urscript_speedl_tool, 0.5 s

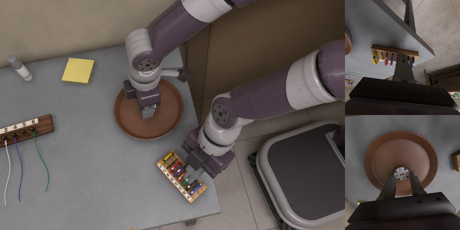R -99 695 341, -12 99 -4, 31 0 -95, 38. L 16 685 157, -33 89 -32, 67 -2 -74, 2. Camera 727, -4 91 41, 100 4 0

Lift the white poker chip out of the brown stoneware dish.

speedl(in_tool([0.022, 0.029, -0.080, -0.11, 0.09, 0.45]), a=5) # right
rq_move(159) # right
speedl(in_tool([0.000, 0.000, 0.000, 0.00, 0.00, 0.00]), a=5) # left
rq_move(236) # left
